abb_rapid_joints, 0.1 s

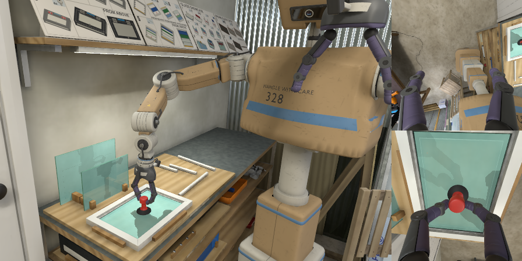R joints 74 40 -111 73 -58 -7 19, 403 -386 79, 2 -7 -100, -26 96 -7, 24, tips 0 -20 146, 0 21 145. L joints 156 4 -145 82 -60 70 -117, 394 210 564, 0 0 -100, 0 -100 0, 126, tips 0 75 146, 0 -74 147. Torso joints 680. Base. Camera 879 355 607, -68 -68 -28, -72 70 4
T_ROB_R: MoveAbsJ [73.8,39.5,-110.8,72.6,-58.0,-7.2,19.3], vmax, fine, tool0;
T_ROB_R: g_MoveTo 24.0;
T_ROB_R: Set_thumb [0.0,-20.1,145.7];
T_ROB_R: Set_index [0.0,20.5,144.8];
T_ROB_L: MoveAbsJ [156.0,4.4,-145.1,82.2,-59.9,70.3,-117.2], vmax, fine, tool0;
T_ROB_L: g_MoveTo 126.1;
T_ROB_L: Set_thumb [0.0,74.6,146.0];
T_ROB_L: Set_index [0.0,-74.0,146.6];
Set_torso [680.4];
Set_base [0.0,0.0,0.0];

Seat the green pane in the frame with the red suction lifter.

T_ROB_R: MoveAbsJ [73.3,34.4,-112.0,76.0,-62.4,-17.6,28.3], vmax, fine, tool0;
T_ROB_R: g_MoveTo 9.1;
T_ROB_R: Set_thumb [0.0,9.4,130.5];
T_ROB_R: Set_index [0.0,-19.5,122.3];
T_ROB_L: MoveAbsJ [156.1,4.5,-145.2,82.3,-59.9,70.3,-117.2], vmax, fine, tool0;
Set_base [0.1,0.0,0.0];
